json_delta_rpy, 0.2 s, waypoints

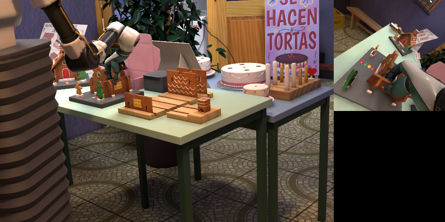R 500 -190 83, 0 5 -100, 48 87 4, 2, tips 16 36 124, 25 53 125, 8 54 125, -9 41 58, -21 38 54. Base. Camera -1359 -1033 536, 91 30 -29, 29 -95 -7

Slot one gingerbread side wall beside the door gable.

{"arm": {"position": {"x": 0.4, "y": -0.2, "z": -0.2}, "grip": 0.00, "thumb": {"thumb_x": 1.0, "thumb_y": 13.0, "thumb_z": -4.0}, "index": {"index_x": -2.0, "index_y": -6.0, "index_z": -2.0}, "middle": {"middle_x": -1.0, "middle_y": -6.0, "middle_z": -3.0}, "ring": {"ring_x": -0.1, "ring_y": 0.3, "ring_z": -0.1}, "little": {"little_x": 0.5, "little_y": 0.0, "little_z": 0.4}}, "base": {"forward": 0.0, "left": -0.1, "turn_left": 0.0}}
